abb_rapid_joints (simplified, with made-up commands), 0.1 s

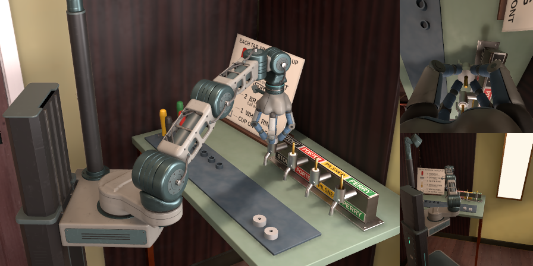R joints 39 -94 52 38 27 90 35, 504 290 139, 0 0 -100, 99 -13 0, 31, tips 0 -25 156, 25 0 156, 0 25 156, -25 0 156. Torso joints 558. Base. Camera 382 -1356 1011, -6 88 -46, 100 6 -2
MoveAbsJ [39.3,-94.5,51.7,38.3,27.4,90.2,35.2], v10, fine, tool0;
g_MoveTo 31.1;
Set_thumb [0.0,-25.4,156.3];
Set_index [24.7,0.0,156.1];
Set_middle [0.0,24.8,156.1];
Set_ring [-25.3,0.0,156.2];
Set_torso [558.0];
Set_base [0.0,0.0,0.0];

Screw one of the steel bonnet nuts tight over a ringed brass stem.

MoveAbsJ [40.8,-95.4,52.6,37.2,22.6,90.3,66.4], v60, fine, tool0;
g_MoveTo 16.4;
Set_thumb [0.0,-17.1,153.1];
Set_index [10.9,-3.0,149.7];
Set_middle [1.0,11.6,150.1];
Set_ring [-11.3,-3.0,151.3];
Set_torso [560.3];
